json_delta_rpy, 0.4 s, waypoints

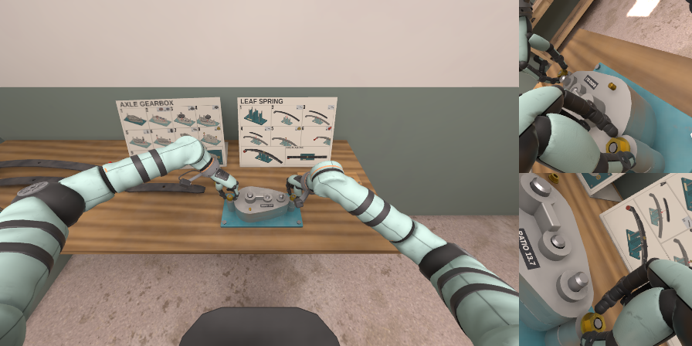R 488 -114 90, 0 -2 -100, 90 43 -1, 11, tips 11 22 104, 14 54 105, 5 38 52. L 486 103 90, 0 1 -100, 15 99 1, 11, tips 18 -24 105, 18 -57 105, 6 -37 54. Base. Head 0 41. Camera 123 0 589, 69 0 -73, 0 -100 0

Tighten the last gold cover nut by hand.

{"right": {"position": {"x": 0.4, "y": -0.6, "z": 0.1}, "rotation": {"roll": 0.8, "pitch": 0.2, "yaw": 50.9}, "grip": 0.16, "thumb": {"thumb_x": 1.0, "thumb_y": -0.9, "thumb_z": 0.3}, "index": {"index_x": -1.0, "index_y": 2.3, "index_z": 0.0}, "middle": {"middle_x": 0.0, "middle_y": -0.3, "middle_z": 6.6}}, "left": {"position": {"x": 0.3, "y": 0.3, "z": 0.0}, "rotation": {"roll": -1.1, "pitch": 0.3, "yaw": 50.1}, "grip": 0.16, "thumb": {"thumb_x": -3.7, "thumb_y": 2.5, "thumb_z": -0.2}, "index": {"index_x": -4.0, "index_y": -1.0, "index_z": 0.0}, "middle": {"middle_x": 0.0, "middle_y": 0.9, "middle_z": 8.7}}, "base": {"forward": 0.0, "left": -0.1, "turn_left": 0.0}}
